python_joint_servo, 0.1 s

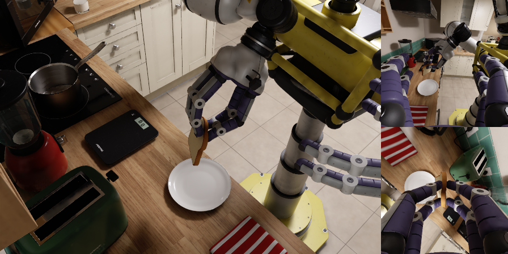R joints 113 13 -81 121 78 -100 131, 563 42 259, 64 6 -77, 71 -43 56, 5, tips 29 -15 235, 29 16 235, -29 15 235, -29 -16 234. L joints 33 39 28 132 -54 84 -93, 404 315 430, 16 -98 -7, -98 -17 6, 202, tips 29 117 235, 29 -117 234, -29 -117 234, -29 117 234. Torso joints 588. Camera 915 554 949, -35 -57 -75, -85 52 0
right.servo_j([1.976, 0.221, -1.408, 2.119, 1.356, -1.738, 2.292])
right.gripper.move(0.005)
right.move_thumb(0.029, -0.015, 0.235)
right.move_index(0.029, 0.016, 0.235)
right.move_middle(-0.029, 0.015, 0.235)
right.move_ring(-0.029, -0.016, 0.234)
left.servo_j([0.584, 0.679, 0.497, 2.307, -0.938, 1.471, -1.618])
left.gripper.move(0.202)
left.move_thumb(0.029, 0.117, 0.235)
left.move_index(0.029, -0.117, 0.234)
left.move_middle(-0.029, -0.117, 0.234)
left.move_ring(-0.029, 0.117, 0.234)
torso.move(0.588)

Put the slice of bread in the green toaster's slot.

right.servo_j([1.972, 0.234, -1.389, 1.991, 1.371, -1.723, 2.297])
right.gripper.move(0.003)
right.move_thumb(0.029, -0.014, 0.235)
right.move_index(0.029, 0.015, 0.234)
right.move_middle(-0.029, 0.013, 0.234)
right.move_ring(-0.029, -0.014, 0.234)
left.servo_j([0.585, 0.680, 0.496, 2.306, -0.936, 1.472, -1.618])
